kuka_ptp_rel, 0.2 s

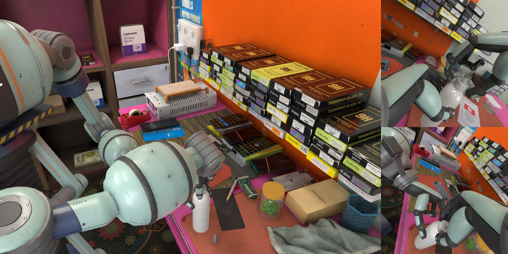R joints 77 4 -84 66 102 -62 -49, 532 140 154, 1 0 -100, -23 97 -1, 34, tips 15 22 124, 24 71 126, 6 72 126, -10 40 66. L joints -2 22 -31 120 -36 -56 131, 528 144 103, 76 -50 -41, -54 -84 0, 40, tips 16 -19 124, 24 -74 125, 6 -73 125, -10 -43 56. Torso joints 417. Camera 687 -360 671, -29 79 -53, 94 34 0

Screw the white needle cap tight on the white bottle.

R: PTP_REL {A1 -0.79, A2 -1.16, A3 1.96, A4 -2.43, A5 0.24, A6 -3.34, A7 -4.69}
R: GRIP(34.1)
L: PTP_REL {A1 0.04, A2 -0.09, A3 -0.08, A4 0.03, A5 -0.08, A6 -0.11, A7 -0.08}
L: GRIP(24.5)
